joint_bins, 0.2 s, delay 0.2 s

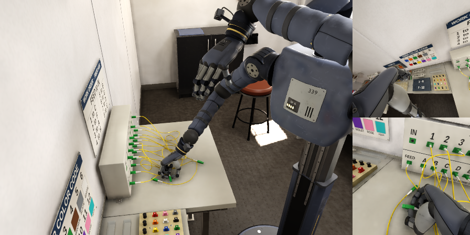R joints -14 50 -19 99 9 -31 85, 445 -361 898, 24 37 -90, 83 -55 0, 4, tips 18 33 107, 18 61 108, 6 44 74, -10 40 66, -22 39 60. L joints 128 5 -83 94 92 -97 88, 433 -86 1471, 0 0 -100, -100 0 0, 96, tips 15 12 123, 21 -106 124, 4 -106 125, -13 -107 122, -28 -104 102. Torso joints 911. Base. Camera 863 419 1787, -44 -73 -53, -84 54 -5

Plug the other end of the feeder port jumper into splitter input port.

128 128 128 128 128 128 128 0 128 128 128 128 127 128 128 128 128 128 128 128 128 128 128 128 128 128 128 128 128 128 255 128 128 128 128 128 128 128 128 128 128 128 128 128 128 128 128 128 128 128
